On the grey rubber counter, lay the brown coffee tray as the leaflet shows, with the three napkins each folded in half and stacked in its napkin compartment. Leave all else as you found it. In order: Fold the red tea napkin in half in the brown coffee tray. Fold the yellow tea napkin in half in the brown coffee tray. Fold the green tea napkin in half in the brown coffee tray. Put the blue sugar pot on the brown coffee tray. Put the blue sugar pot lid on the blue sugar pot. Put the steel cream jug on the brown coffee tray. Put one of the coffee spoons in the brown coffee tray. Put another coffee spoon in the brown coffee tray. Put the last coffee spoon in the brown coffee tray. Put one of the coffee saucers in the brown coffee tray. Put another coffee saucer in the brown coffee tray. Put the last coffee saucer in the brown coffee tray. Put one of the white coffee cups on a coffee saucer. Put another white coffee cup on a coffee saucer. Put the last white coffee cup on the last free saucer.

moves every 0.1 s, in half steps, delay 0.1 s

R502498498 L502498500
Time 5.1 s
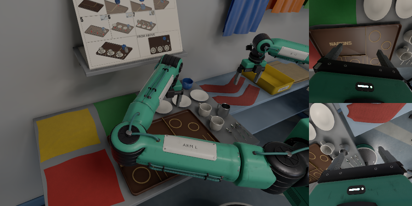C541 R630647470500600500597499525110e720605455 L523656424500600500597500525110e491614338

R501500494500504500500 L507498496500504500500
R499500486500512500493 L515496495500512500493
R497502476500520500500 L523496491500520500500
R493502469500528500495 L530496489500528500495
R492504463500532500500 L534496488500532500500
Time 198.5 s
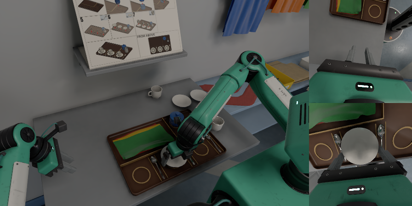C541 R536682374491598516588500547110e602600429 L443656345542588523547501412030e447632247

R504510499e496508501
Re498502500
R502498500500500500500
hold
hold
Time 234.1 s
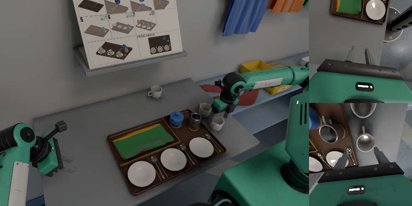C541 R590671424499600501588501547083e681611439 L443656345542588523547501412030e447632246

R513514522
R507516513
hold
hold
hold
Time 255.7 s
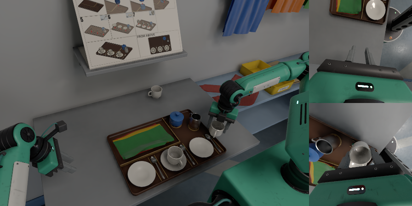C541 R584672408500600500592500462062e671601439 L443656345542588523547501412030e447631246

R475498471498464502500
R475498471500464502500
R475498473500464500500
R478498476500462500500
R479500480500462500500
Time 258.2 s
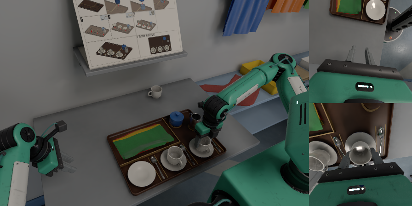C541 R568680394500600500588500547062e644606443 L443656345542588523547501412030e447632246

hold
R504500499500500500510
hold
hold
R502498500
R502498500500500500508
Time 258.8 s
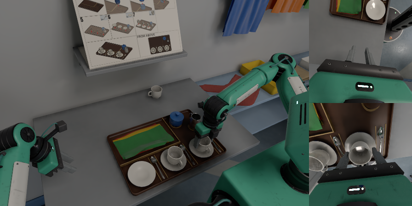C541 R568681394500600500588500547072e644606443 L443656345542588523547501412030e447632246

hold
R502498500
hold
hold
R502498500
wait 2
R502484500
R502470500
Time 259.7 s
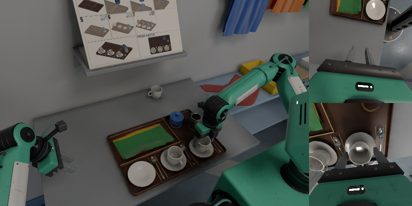C541 R568680394501600500588499547080e644606443 L443656345542588523547501412030e447632246

R502458500
R502454500500502502503e508474492
R497460503505506503500e502470491
R485470507507514503503e488472490
R459476519511522504500
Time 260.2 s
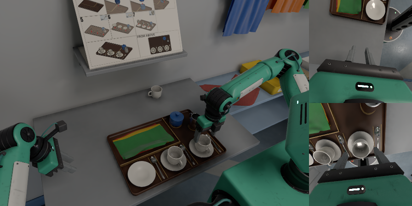C541 R567670395499600502590500544086e646601442 L443656345542588523547501412030e447631246

R433480531515526505503
R413484542517528504500
R404486548517528504500
R407490550516526507500
R413494550518526506506e427488475
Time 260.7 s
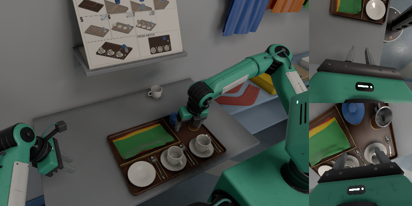C541 R546666405498599516598498521088e631595438 L443656345542588523547501412030e447631246

R419500551517526504500e424490472
R419502551519524502504
R422506552518522500500
R424508554518522500504
R429510557518524500500
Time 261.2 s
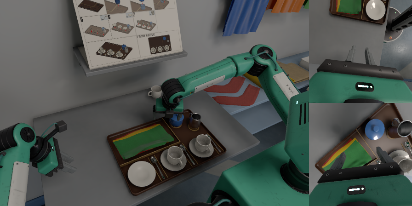C541 R524667418502595531600498498103e611593431 L443656345542588523547501412030e447632246

R438512561520524500503
R455516563518522500500
R468518567516518500500
R481524570513514501500
R485532571510510500500
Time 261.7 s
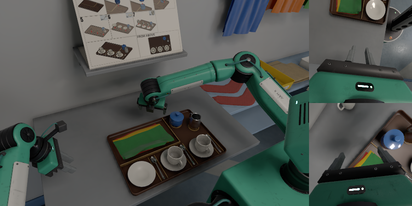C541 R510671435510589544598499478105e595598424 L443656345542588523547501412030e447632246

R489536570506510499500
R489536568506508499500
R492528565506506501500
R496520562504504501500
R504514563
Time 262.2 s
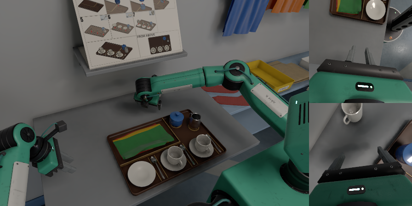C541 R507679453515587547596500471105e589608423 L443656345542588523547501412030e447631246

R514510564
R525508564
R530506559
R529502547
R522500532
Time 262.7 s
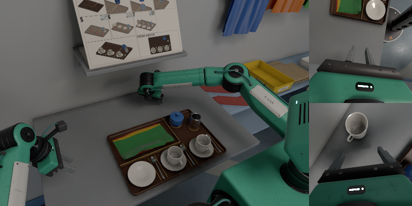C541 R511682469515587548595500470105e591612427 L443656345542588523547501412030e447631246

R514498515
hold
R502498500
hold
hold
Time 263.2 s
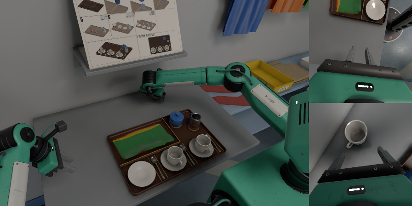C541 R513682472515587548596500470105e594613428 L443656345542588523547501412030e447631246

R506498509500500500497
R509500521500500500496
R511502532500500500497
R513502538500500500496
R515502538500500500496
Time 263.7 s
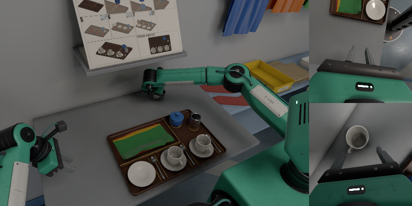C541 R514683477515587548596500470097e594614429 L443656345542588523547501412030e447631246

R514500534500500500496
R513500530500500500496
R512500528502500500496
R512500526502500502496
R511498522500500502496
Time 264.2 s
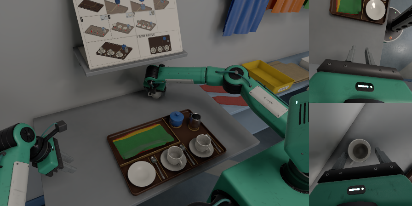C541 R517684486515587548595500470087e594617430 L443656345542588523547501412030e447631246

R508498517500500500496
R506498509500500500496
R503498503500500500497
hold
hold
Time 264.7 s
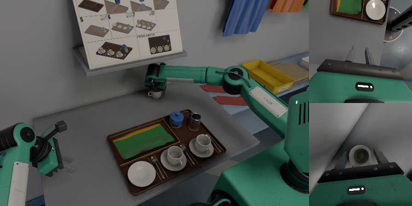C541 R517684490515587548595500470080e595618430 L443656345542588523547501412030e447631246

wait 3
R503496497
hold
hold
R504498499
hold
R504498499500500500496
hold
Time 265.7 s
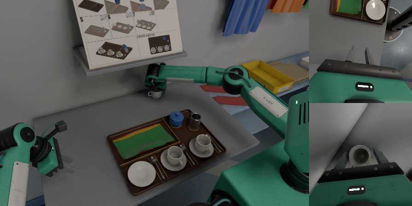C541 R518683489515587548595500470078e595618430 L443656345542588523547501412030e447631246

R503498497500500500496
hold
R502498500500500500497
hold
R502498500500500500496
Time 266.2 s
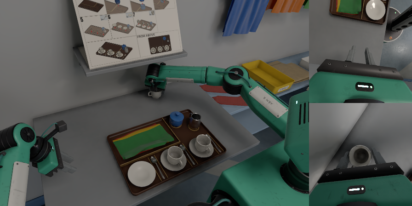C541 R518683489515587548595500470069e595618430 L443656345542588523547501412030e447631246

hold
hold
R503498497500500502496
hold
R504498499500500500496
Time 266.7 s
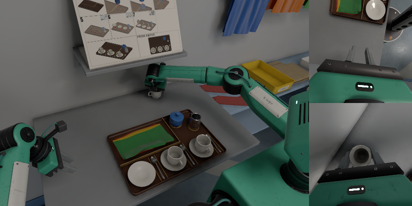C541 R518683489515587548595500470063e595618430 L443656345542588523547501412030e447631246

hold
hold
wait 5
R503490497
R501484496
R500480492
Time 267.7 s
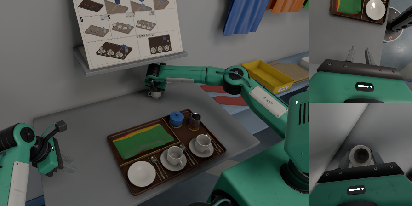C541 R518683489515587548595500470063e595618430 L443656345542588523547501412030e447631246

R497482484500498500500
R493486469
R488490454500498500500
R482492436500496502500e488480490
R477494425
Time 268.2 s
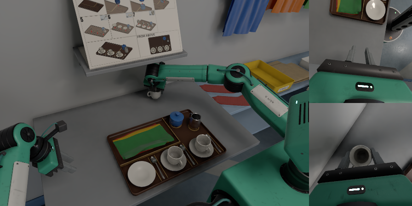C541 R516680483515587548596500471063e595614429 L443656345542588523547501412030e447631246

R475494417500496500500
R474496413
R474494412500498500500
R477492415498496500500
R476488419498486500500
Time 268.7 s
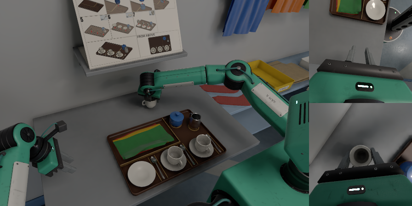C541 R509679462513586549597500474063e592609426 L443656345542588523547501412030e447631246

R479484425500476500500
R480476427500470500500
R478470427500466500500
R480470427500466500500
R482474428500466500500
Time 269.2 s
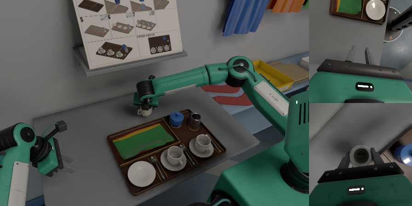C541 R502674442502586550600500496063e591602422 L443656345542588523547501412030e447631246

R484482428498466500500
R486490427498468500500
R488494427500468500500
R489496425500466500500
R491494424500466500500
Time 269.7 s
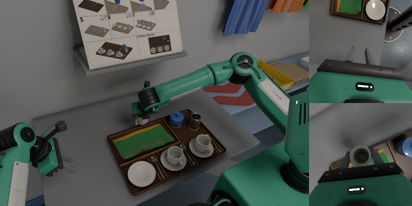C541 R498671423487587548597500526063e591597421 L443656345542588523547501412030e447631246

R494494426498466500500
R494496426500466500500
R496496427500466502500e494492491
R498496427500466500500e494492491
R500496428498468500500e494496493
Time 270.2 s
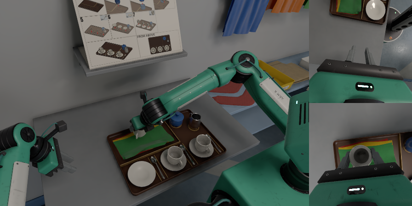C541 R495670403473586542584500555063e590595419 L443656345542588523547501412030e447631246

R502498426498466500500
R504498425500466500500
R504498425500466500500
R504498425500468500500
R506500427500466500500
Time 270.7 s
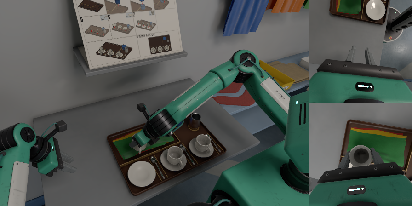C541 R495670384461587532563500578063e589594417 L443656345542588523547501412030e447631246

R507500431500466500500
R509500439498470502500
R513504446498474500500
R514512452500478500500
R511518459500484500500
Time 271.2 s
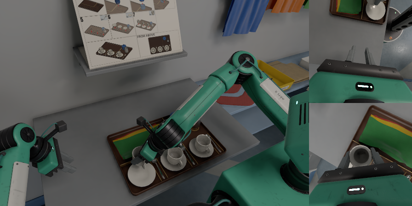C541 R497671367454587519539500592063e587595416 L443656345542588523547501412030e447631247

R509516469500490500500
R508512480500492500500
R506506490
hold
hold
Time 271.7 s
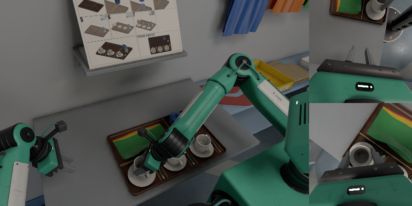C541 R498675360452587515529500596063e585596415 L443656345542588523547501412030e447631247

hold
R502500500
R502504500
R502510500
R504514499
R504514499
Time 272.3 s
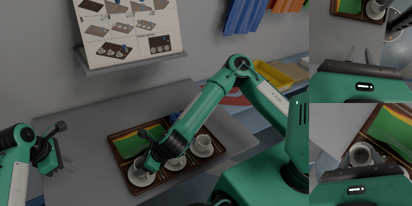C541 R498677360452587515530500596063e585597415 L443656345542588523547501412030e447631247

R504512499
R502510500
R502508500
hold
hold
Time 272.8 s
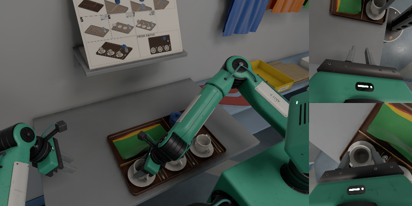C541 R498680360452587515529500596063e584599415 L443656345542588523547501412030e447631247

hold
R503498497500500500510
R503498497500500500503
R502496500500500500504
hold
hold
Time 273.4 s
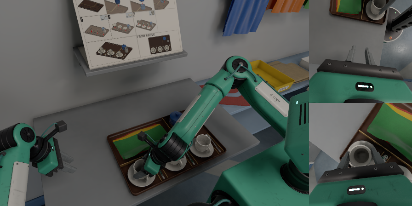C541 R498680360453587515529500596074e584599415 L443656345542588523547501412030e447631247

hold
R504498499500500502510
hold
R502498500500500500500
R502498500
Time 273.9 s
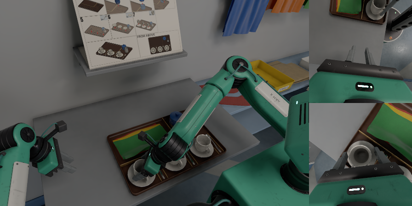C541 R499680360452586515529500596085e584599415 L443656345542588523547501412030e447631247

hold
hold
R502488500
R502474500500500500503
R502462500
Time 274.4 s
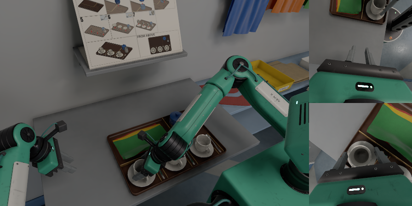C541 R498679360452587515529500596085e584599415 L443656345542588523547501412030e447631247

R504454499500500500503
R504450499498504498500
R509450502497510495508
R518452506495516489500
R529450512493522485507
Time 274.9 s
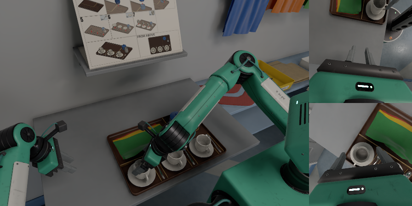C541 R500667361456588515534501594098e587593415 L443656345542588523547501412030e447631247

R541450519492526483500e523470501
R546452524492528483505
R548456524490528484500
R548462524490528484500
R548464524489526486500
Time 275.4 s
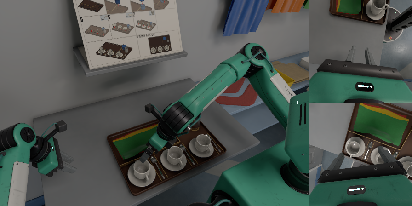C541 R510655366473595517556501583110e593586416 L443656345542588523547501412030e447632247

R548466524487526487500
R551470526487528487500
R551472527487528487500
R551474527487526489500e541492519
R554474529487526489500
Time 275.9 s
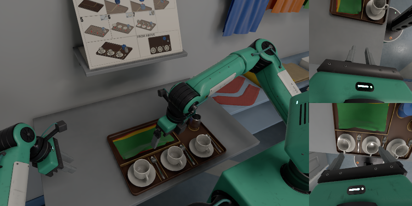C541 R523647373488599510575502566110e603584421 L443656345542588523547501412030e447632247

R556476532487528487500
R556480532487526487500
R547486526490522490500
R533490519492514494500
R518496508497508497500
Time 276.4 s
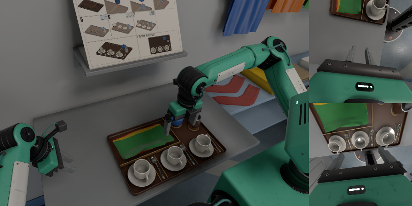C541 R535642381499600501588501548110e615583427 L443656345542588523547501412030e447632246

hold
hold
R502498500
hold
hold
L502498500500500500540
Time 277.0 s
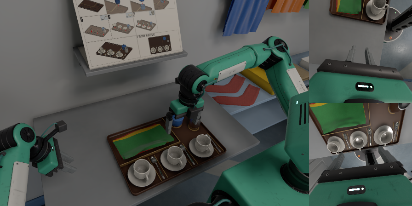C541 R537642382500600500589500546110e617584428 L443656345542588523547501412030e447632246

L502498500500500500540
L504498499500500500540
L504496499500500500540
L502496500500500500537
hold
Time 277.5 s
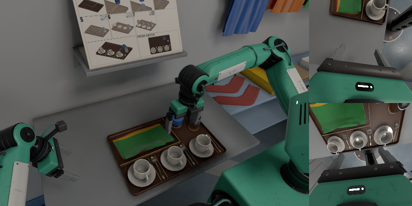C541 R537642382500600500589500546110e617584428 L443656345543588523547500412104e447632247

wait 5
L504498499
L506498501
hold
L506496499
hold
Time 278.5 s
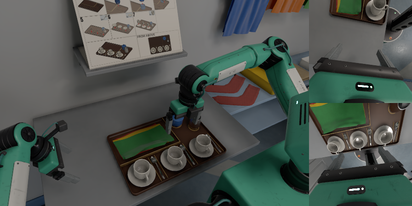C541 R537642382500600500589500546110e617584428 L443656345543588523547500412110e447632247

hold
L502498500
hold
hold
hold
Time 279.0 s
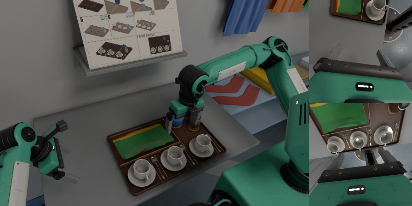C541 R537642382500600500589500546110e617584428 L443656345543588523547500412110e447632247

hold
hold
hold
hold
hold
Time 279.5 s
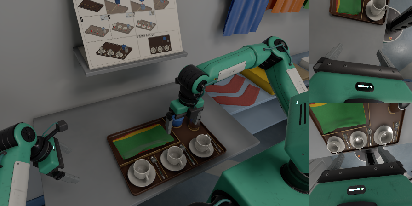C541 R537642382500600500589500546110e617584428 L443656345543588523547500412110e447632247

done
